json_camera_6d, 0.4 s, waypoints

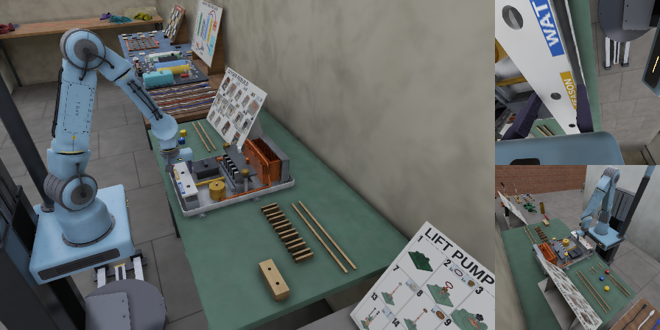R -272 33 1165, 3 83 56, -93 24 -30, 55. Base. Camera 772, -3 -82 -57
{"arm": {"position": [-0.272, 0.033, 1.165], "rotation": [0.377, 0.511, -0.773, -0.926, 0.235, -0.296], "gripper": 0.055}, "base": [0.000, 0.000, 0.000]}

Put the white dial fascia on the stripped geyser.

{"arm": {"position": [-0.269, 0.050, 1.176], "rotation": [0.376, 0.521, -0.766, -0.926, 0.237, -0.294], "gripper": 0.046}, "base": [0.000, 0.000, 0.000]}
